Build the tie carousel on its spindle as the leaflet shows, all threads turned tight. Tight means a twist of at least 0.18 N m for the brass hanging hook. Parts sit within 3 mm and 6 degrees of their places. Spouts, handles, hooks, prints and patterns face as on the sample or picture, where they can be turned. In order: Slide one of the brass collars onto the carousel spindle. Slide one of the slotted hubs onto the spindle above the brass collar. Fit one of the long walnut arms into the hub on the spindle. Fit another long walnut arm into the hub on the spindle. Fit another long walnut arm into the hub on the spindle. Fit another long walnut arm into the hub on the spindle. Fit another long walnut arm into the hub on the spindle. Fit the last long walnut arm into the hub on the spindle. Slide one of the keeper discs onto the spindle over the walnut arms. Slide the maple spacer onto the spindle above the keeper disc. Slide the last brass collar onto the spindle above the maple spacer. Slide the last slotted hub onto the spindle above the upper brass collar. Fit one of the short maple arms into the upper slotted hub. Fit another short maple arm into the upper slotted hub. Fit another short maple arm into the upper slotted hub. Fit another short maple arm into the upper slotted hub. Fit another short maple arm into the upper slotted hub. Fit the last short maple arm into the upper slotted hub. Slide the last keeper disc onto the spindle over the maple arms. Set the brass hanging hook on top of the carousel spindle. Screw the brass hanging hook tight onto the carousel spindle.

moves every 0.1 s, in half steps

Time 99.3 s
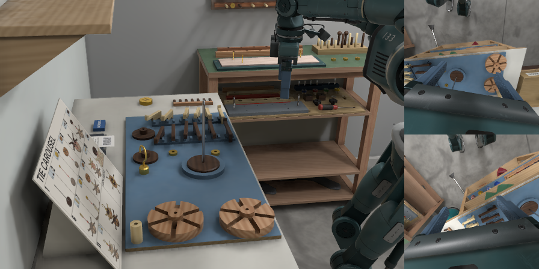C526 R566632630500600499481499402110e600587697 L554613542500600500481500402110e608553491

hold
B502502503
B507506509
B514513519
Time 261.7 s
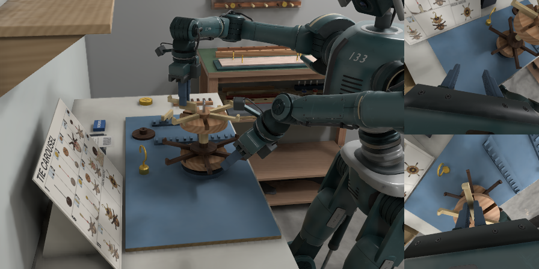C526 R487636574499600500538500593011e524596638 L516643501448578534557503582052e591577427

hold
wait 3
R503500501
R505504502497502499500
R505508502497504499500
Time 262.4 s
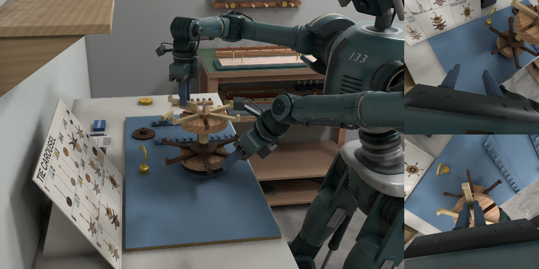C526 R488636574500600499538501592011e524596639 L516643501448578534557503582052e591577427

R504510500
R503510501
R503510501
R502512499
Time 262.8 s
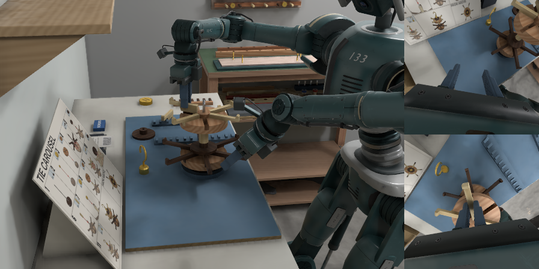C526 R488638574500600499539501592011e524597640 L516643501448578534557503582052e591577427

R500514500
R500512500502498499500
R499510498500496500500
R499512498500496500500
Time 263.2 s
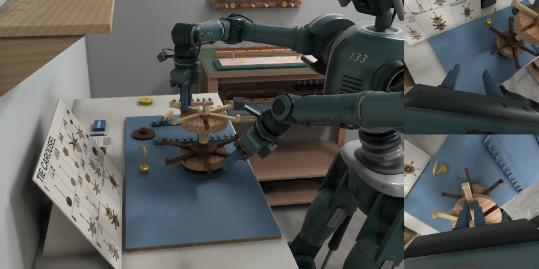C526 R488641574500600499538501592011e524598639 L516643501448578534557503582052e591577427

R500510500500496500500
R502506499500498500510
R500504500500500500509
hold
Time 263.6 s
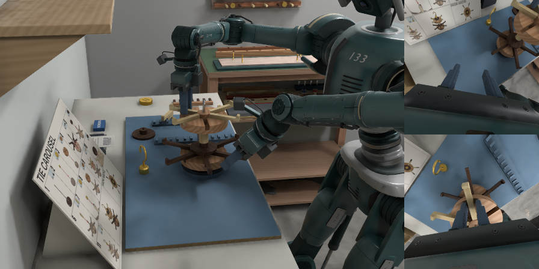C526 R488642574500600499537501593020e524599639 L516643501448578534557503582052e591577427

R500500500
hold
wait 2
R500476500500500500497
R503456507500502500500
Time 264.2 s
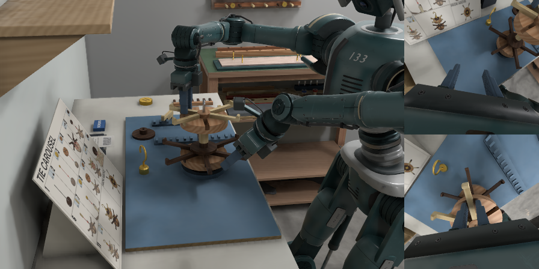C526 R488641574500600499537501593017e524598639 L516643501448578534557503582052e591577427

R515458539500512500500
R527478576500526500500
R534502596500534500500
R537522598499534498500
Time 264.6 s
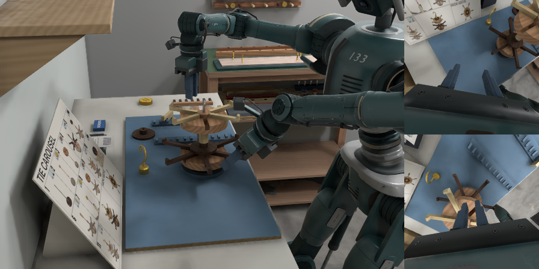C526 R492635584499600499549502587017e531597651 L516643501448578534557503582052e591577427

R538534595501534497500
R538540595502536499500
R537546593502536499500
R537548593500536500500
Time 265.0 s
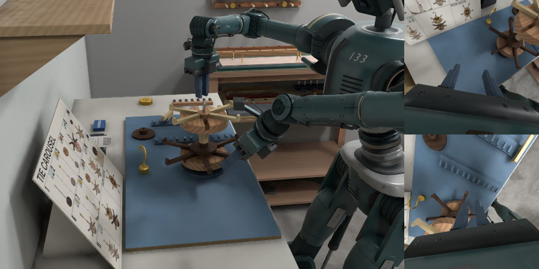C526 R501644607500600499572501569017e546600667 L516643501448578534557503582052e591577427

R534548592500534500500
R534548592502534499500
R536550591501534497500
R535548589500534500500
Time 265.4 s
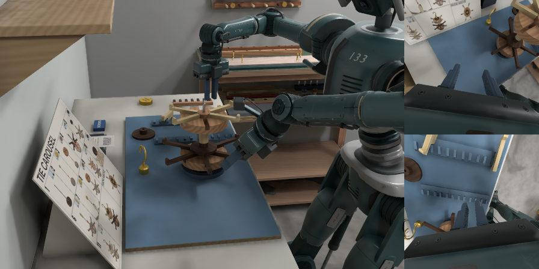C526 R508654627500600499587500549017e564601678 L516643501448578534557503582052e591577427

R534548592500534500500
R534548592500534500500
R534550588500534500500
R531550580502532499500e556494512
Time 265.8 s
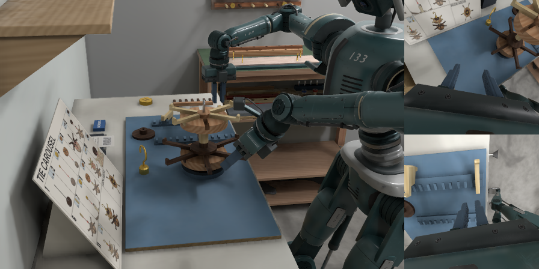C526 R515665647500600499597501525017e581599683 L516643501448578534557503582052e591577427

R521548556502522499500
R511542530500510500500 L500500500
R505528511500504500500
hold
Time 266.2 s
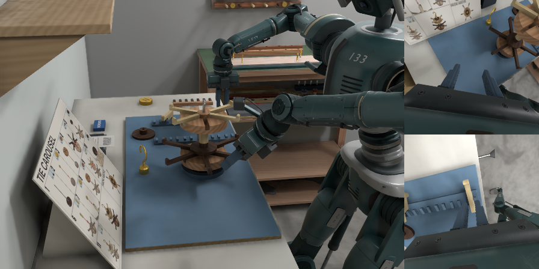C526 R518674655500600499599500514017e585598684 L516643501448578534557503582052e591577427

hold
hold
R500500500
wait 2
R498512501
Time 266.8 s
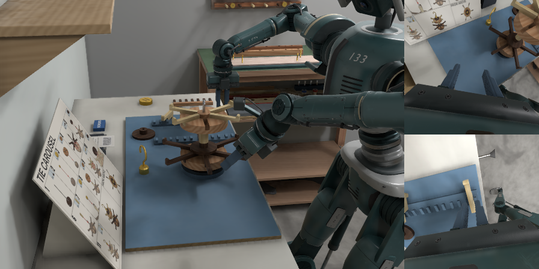C526 R518674655500600499599501514017e585598684 L516643501448578534557503582052e591577427

R497526503503502501500
R499532503
R498528501500500500500
R500518500
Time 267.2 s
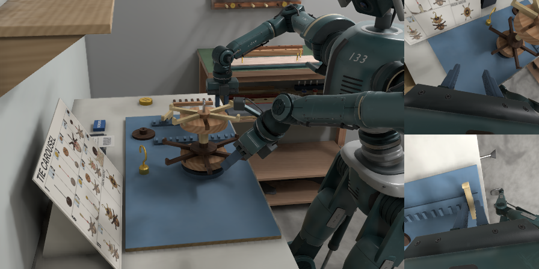C526 R518680655500600500599500514017e583599683 L516643501448578534557503582052e591577427

hold
hold
R500500500500500500483
hold
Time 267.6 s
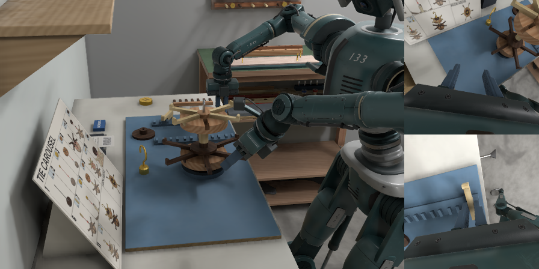C526 R518680655500600500599500514014e583599683 L516643501448578534557503582052e591577427

hold
hold
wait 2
R500478500
R499452498
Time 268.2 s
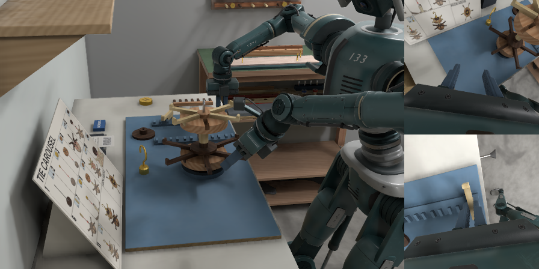C526 R518679655500600500599500514011e583599683 L516643501448578534557503582052e591577427

R496426486
R491416469
R484422444
R479436422
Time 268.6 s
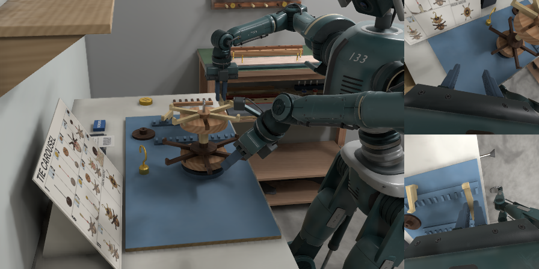C526 R516663649499600500599501514011e583598683 L516643501448578534557503582052e591577427

R475442408
R474444407500502500500
R476444410
R475442408e416500469
